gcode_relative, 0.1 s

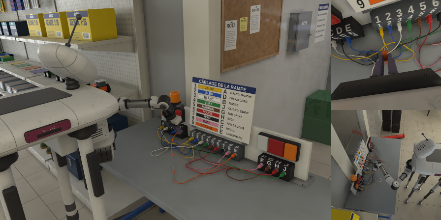R 755 30 131, 43 0 -90, -2 -100 -1, 12. Base. Camera -261 -979 800, 63 69 -35, 72 -69 -6

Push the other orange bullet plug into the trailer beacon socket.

G91 G1 X6.8 Y20.9 Z0.4 A0.0 B0.0 C0.0 S0.0
